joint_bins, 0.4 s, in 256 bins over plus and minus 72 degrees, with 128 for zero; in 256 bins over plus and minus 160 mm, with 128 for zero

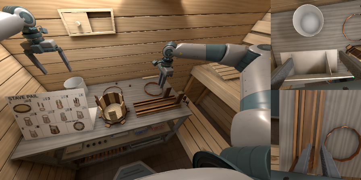R joints 101 54 -102 106 -85 85 -36, 584 -326 1056, 0 1 -100, 100 -5 0, 26. L joints 105 38 -91 68 98 -102 31, 723 333 1199, 0 0 -100, 0 -100 0, 128. Torso joints 780. Base. Camera 136 -20 1508, 69 -17 -71, -24 -97 0

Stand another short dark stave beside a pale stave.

125 137 127 125 125 126 112 51 128 128 128 128 128 128 128 255 128 128 128 128
